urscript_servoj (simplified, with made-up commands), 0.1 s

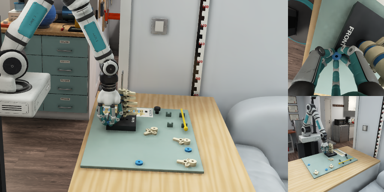R joints -18 22 131 3 24 46, 433 128 53, 3 3 -100, 86 -51 1, 24, tips 0 -18 147, 20 -7 147, 13 17 147, -12 17 147, -18 -6 147. Torso joints 691. Base. Camera 529 -1547 802, 3 94 -35, 100 -1 6
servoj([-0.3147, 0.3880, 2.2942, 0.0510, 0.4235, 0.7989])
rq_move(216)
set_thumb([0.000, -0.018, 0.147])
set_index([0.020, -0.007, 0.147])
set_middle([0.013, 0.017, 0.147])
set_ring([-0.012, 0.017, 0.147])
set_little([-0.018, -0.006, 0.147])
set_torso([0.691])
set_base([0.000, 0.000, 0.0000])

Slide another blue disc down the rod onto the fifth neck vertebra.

servoj([-0.3162, 0.3918, 2.2933, 0.0402, 0.4228, 0.8089])
rq_move(240)
set_thumb([0.000, -0.016, 0.146])
set_index([0.017, -0.005, 0.146])
set_middle([0.010, 0.014, 0.146])
set_ring([-0.010, 0.014, 0.146])
set_little([-0.015, -0.005, 0.146])
